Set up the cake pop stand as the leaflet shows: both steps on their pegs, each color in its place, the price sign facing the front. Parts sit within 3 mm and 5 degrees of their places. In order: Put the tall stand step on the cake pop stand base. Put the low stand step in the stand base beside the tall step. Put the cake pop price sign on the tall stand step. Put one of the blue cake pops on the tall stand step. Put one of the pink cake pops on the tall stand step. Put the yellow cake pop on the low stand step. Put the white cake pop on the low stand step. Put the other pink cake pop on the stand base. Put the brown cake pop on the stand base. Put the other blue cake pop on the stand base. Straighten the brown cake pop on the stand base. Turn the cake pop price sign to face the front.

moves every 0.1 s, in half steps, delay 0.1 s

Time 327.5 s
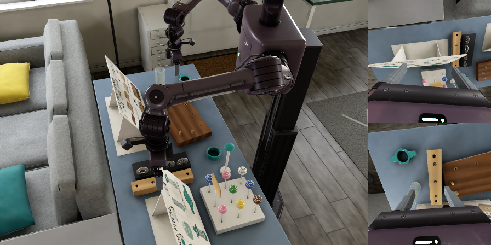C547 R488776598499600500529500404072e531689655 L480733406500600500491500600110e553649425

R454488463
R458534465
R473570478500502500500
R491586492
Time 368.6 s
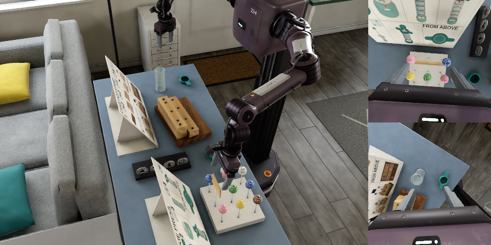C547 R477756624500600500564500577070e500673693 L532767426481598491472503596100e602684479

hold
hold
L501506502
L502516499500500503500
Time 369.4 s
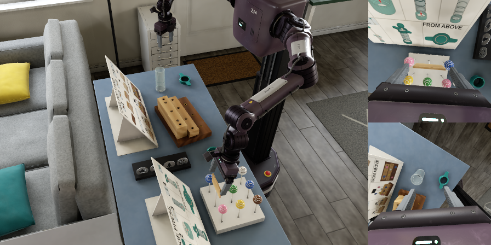C547 R477755625500600500564500577070e500673693 L531775425480597490471503596100e601687479

L494536500
L496520501
L500508503
hold
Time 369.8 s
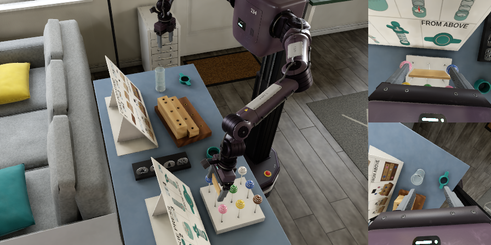C547 R477756624500600500564500577070e500673693 L529783425479597491472503596100e597691480

hold
L503498503498500501473
hold
hold
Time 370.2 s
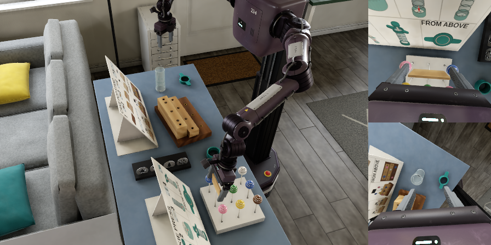C547 R477756625500600500564500577070e500673693 L529783425479597490472504596099e598691480

hold
hold
hold
L503498503500500500493
L503498503500500500504
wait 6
L506490500504498502500
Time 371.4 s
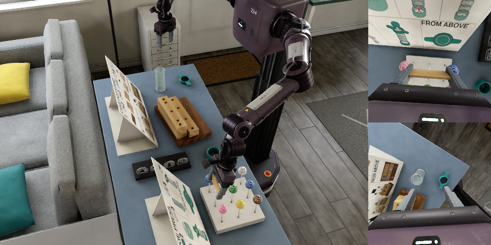C547 R477756625500600500564500577070e500673693 L529783425479597490472504596079e598691479

L510480499507498505500
L508460501
L505440503
L502424506e495464504
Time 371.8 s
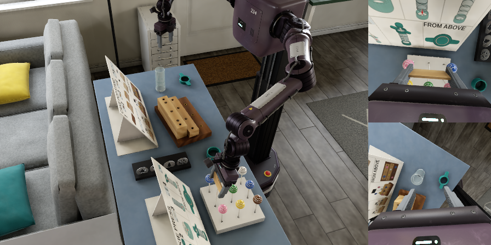C547 R477755624500600500564500577070e500673693 L530777424477597493471500596079e600690479

L501414504e494460505
L498404510500498500500e492460507
L494402521502496499500
L487410540500496500500
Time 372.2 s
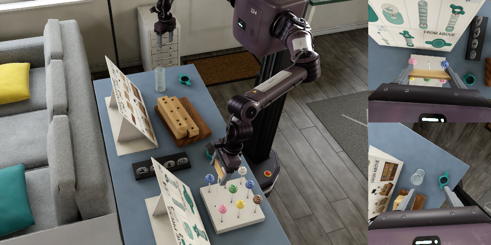C547 R477756625500600500564500577070e500673693 L530758425476597493470500595079e602682480

L479422561500496500500
L473444579500496500500
L467468593502496499500
L462486597502496499500e493488504
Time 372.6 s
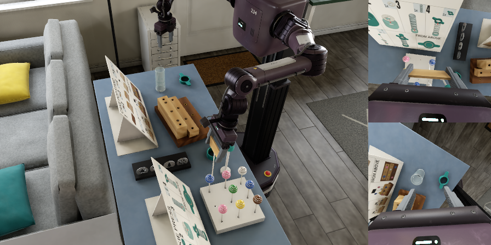C547 R477755625500600500564500577070e500673693 L524743439477597492467500594079e605675481

L461496598e487482506
L462498600500498500500e483480507
L464498598500496500500e475486508
L465498597e470490508
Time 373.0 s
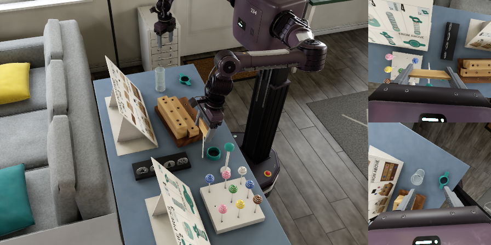C547 R477756625500600500564500577070e500673693 L516742460478597491464501593079e604672482

L465498600501498502500e461488510
L464498598e456476517
L462500597500498500500e449474521
L465502597500496500500e445482522
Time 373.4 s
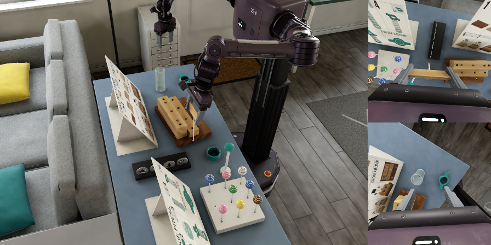C547 R477756625500600500564500577070e500673693 L507742482478597490462500593079e598668484

L464502598
L465506597500498500500
L465508597500498500500
L464512595501498502500e434496534
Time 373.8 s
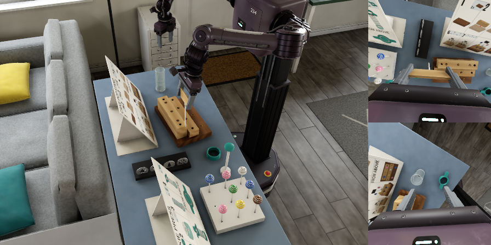C547 R477756625500600500564500577070e500673693 L499743503478597489460501592079e586665489

L465518594501496502500e434498540
L467520593e432504544
L468522591500498500500e432510546
L469522586500498500500e436510548
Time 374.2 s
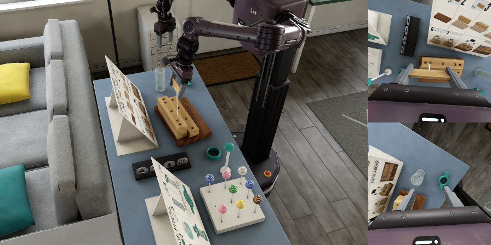C547 R477756625500600500564500577070e500673693 L490748524478597489458501591079e572665497

L474520576501498502500e444512546
L481514554501498502500
L491508532
L498502513
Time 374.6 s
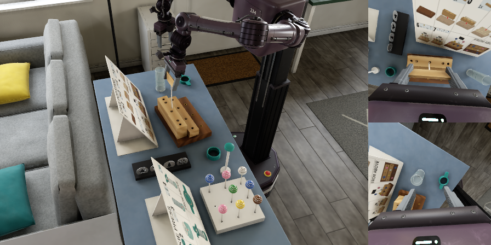C547 R477756625500600500564500576070e500673693 L484752539478597489456501590079e560667507

hold
L504498499
hold
hold
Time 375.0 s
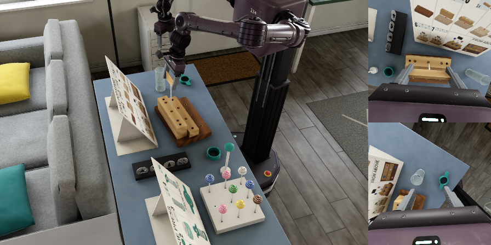C547 R477756625500600500564500577070e500673693 L484752540478597489456500590079e559667508

hold
L503498497
L505498496
hold
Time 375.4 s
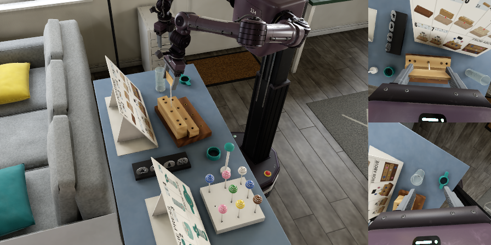C547 R477756625500600500564500576070e500673693 L484752540478597489456500590079e559667508

hold
hold
hold
L504510499
L507520499498500501500
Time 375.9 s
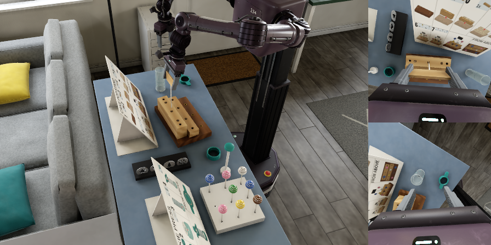C547 R477756625500600500564500577070e500673693 L484752540478597489456500590079e559667508

L507528499
L504530499
L502530496501500502500
L502530493
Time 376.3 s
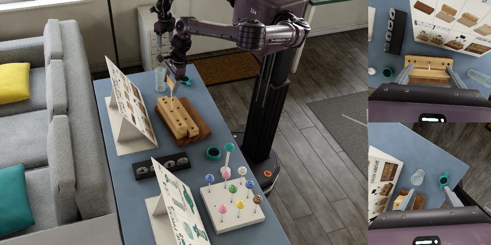C547 R477756625500600500564500577070e500673693 L484758540478597488456501590079e558670507

L503526495
L505520496
L503512497
hold
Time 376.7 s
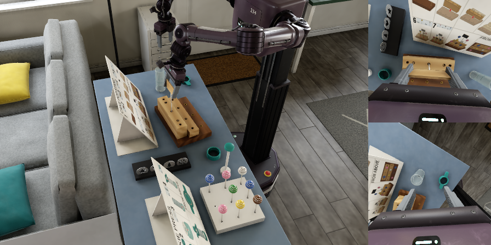C547 R477756625500600500564500577070e500673693 L484764539477597490456499590079e558674506

hold
hold
L503502497500500500521
hold
